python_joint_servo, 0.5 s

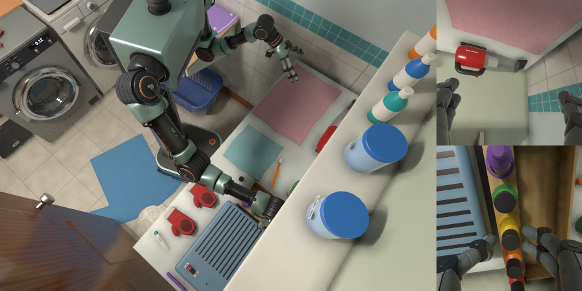R joints 33 19 62 17 -93 -74, 591 -394 952, 7 1 -100, 41 91 4, 33, tips 0 -26 145, 12 25 147, -12 25 146. L joints -1 1 136 0 -85 -89, 520 240 1147, 77 0 -64, -1 100 0, 126, tips 0 75 145, 12 -74 147, -12 -74 147. Torso joints 867. Base. Camera 433 -559 2033, -12 35 -93, 94 33 0
right.servo_j([0.579, 0.328, 1.089, 0.296, -1.622, -1.297])
right.gripper.move(0.033)
right.move_thumb(0.000, -0.026, 0.145)
right.move_index(0.012, 0.025, 0.147)
right.move_middle(-0.012, 0.025, 0.146)
left.servo_j([-0.015, 0.018, 2.377, 0.008, -1.488, -1.553])
left.gripper.move(0.126)
left.move_thumb(0.000, 0.075, 0.145)
left.move_index(0.012, -0.074, 0.147)
left.move_middle(-0.012, -0.074, 0.147)
torso.move(0.867)
base.move(0.000, 0.000, 0.000)

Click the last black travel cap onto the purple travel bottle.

right.servo_j([0.450, 0.324, 1.394, 0.307, -1.729, -1.238])
right.move_index(0.012, 0.025, 0.146)
right.move_middle(-0.012, 0.026, 0.146)
left.servo_j([-0.016, 0.019, 2.377, 0.009, -1.488, -1.552])
